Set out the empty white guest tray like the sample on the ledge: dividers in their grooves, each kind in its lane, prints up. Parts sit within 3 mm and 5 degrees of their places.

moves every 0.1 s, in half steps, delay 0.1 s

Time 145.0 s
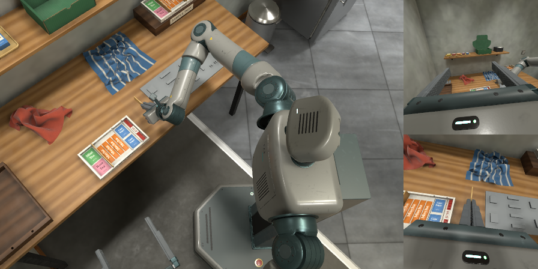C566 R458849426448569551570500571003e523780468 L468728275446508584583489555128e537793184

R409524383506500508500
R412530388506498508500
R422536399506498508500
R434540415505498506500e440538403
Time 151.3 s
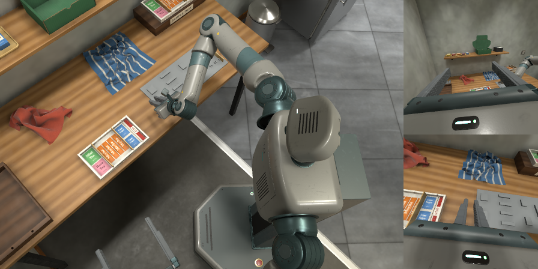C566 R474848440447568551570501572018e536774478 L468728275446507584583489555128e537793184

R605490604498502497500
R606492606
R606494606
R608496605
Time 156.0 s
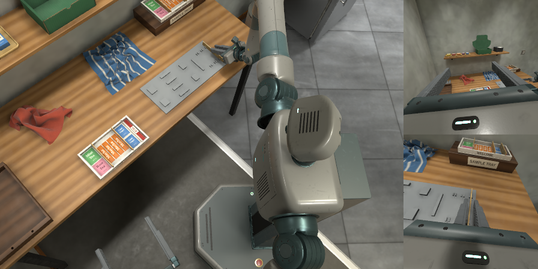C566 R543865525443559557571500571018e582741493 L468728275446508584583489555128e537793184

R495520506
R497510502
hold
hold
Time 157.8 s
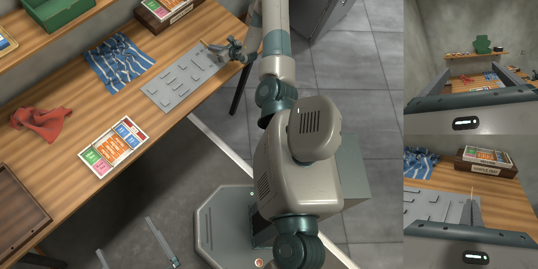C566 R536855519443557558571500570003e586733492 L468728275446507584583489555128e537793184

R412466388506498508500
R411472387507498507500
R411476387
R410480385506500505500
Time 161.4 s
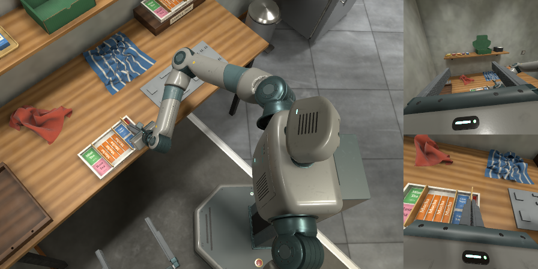C566 R447861410445563555570500571003e510791450 L468728275446507584583489555128e537793184

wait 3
R503506500498500501500
R503512500498498501500
R503518500
R501518502
R500514503
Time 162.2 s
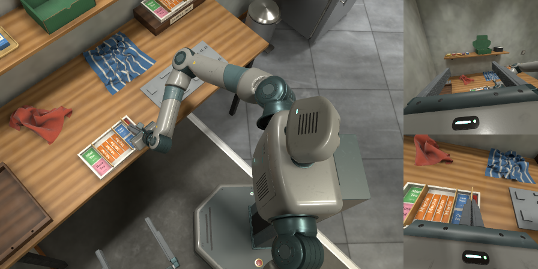C566 R447862410444563554570500572003e510792450 L468728275446507584583489555128e537793184

hold
R500508503502500503500
R503510500504500505500
R504516499505500506500
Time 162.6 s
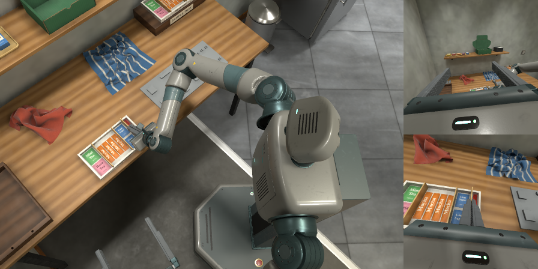C566 R446865411444563554570500572003e511793449 L468728275446507584583489555128e537793184

R504520499505500506500
R503518500
R503514500502500503500
hold
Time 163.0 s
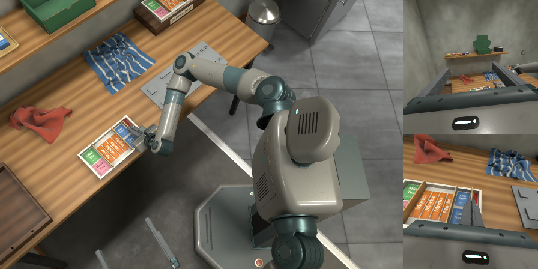C566 R447868411442560556570501572003e511796448 L468728275446507584583489555128e537793184

hold
hold
hold
R503502500500500500511
hold
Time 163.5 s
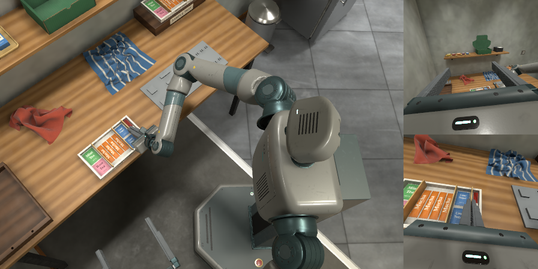C566 R447868410442559556570501572003e511796447 L468728275446507584583489555128e537793184

hold
hold
R503484500
R503462500
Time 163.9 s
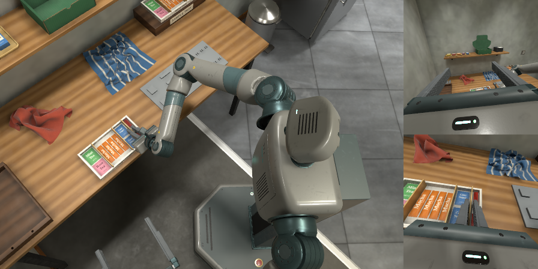C566 R447869410442559556570501572014e511796447 L468728275446507584583489555128e537793184

R493440493
R479430478499500498500
R461426459
R445422441498500497500
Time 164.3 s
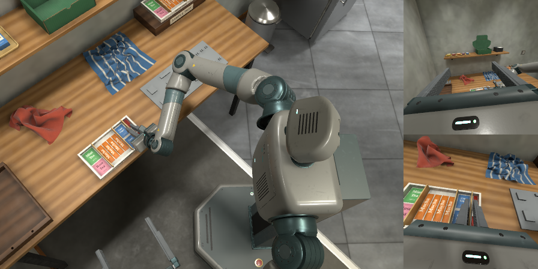C566 R446861409442559556570501572014e510794448 L468728275446507584583489555128e537793184

R436416428498500497540
R432410426498500497540
R438414431498500497540
R450424445499500498540
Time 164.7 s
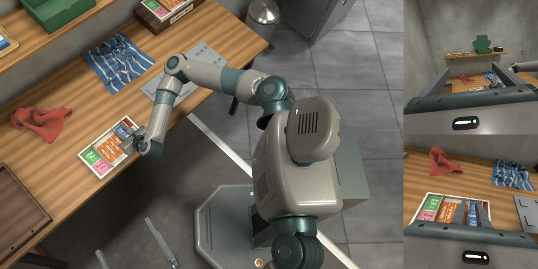C566 R435847398443561555570501572054e499788439 L468728275446507584583489555128e537793184

R465444461499500498540
R482468478500500500540
R493484490500500500534
R499494498
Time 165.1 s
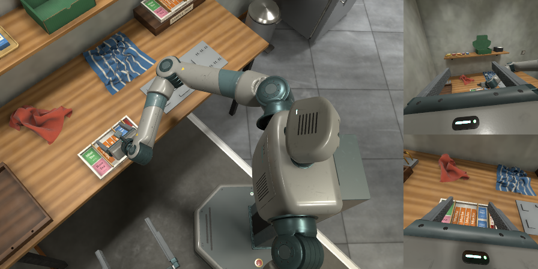C566 R429839391444562555570500572128e494786434 L468728275446507584583489555128e537793184

hold
hold
hold
hold
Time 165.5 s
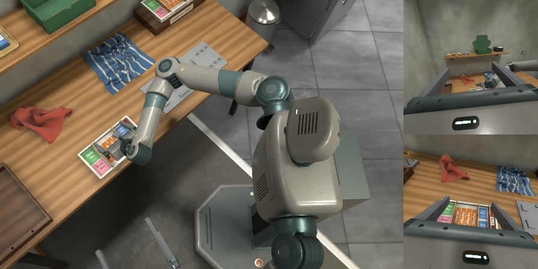C566 R429839391444562555570500572128e494785434 L468728275446507584583489555128e537793184

hold
hold
hold
hold
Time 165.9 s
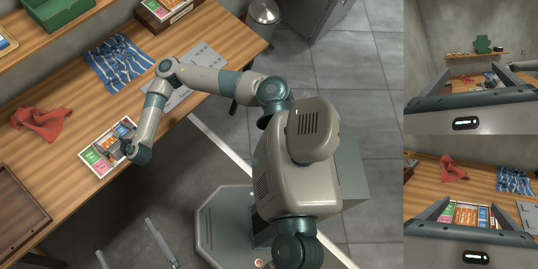C566 R429839391444562555570500572128e494785434 L468728275446507584583489555128e537793184

hold
hold
hold
hold
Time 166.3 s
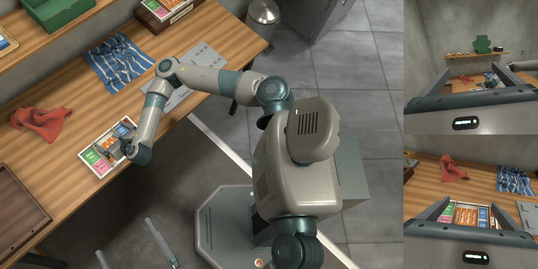C566 R429839391444562555570500572128e494785434 L468728275446507584583489555128e537793184

done
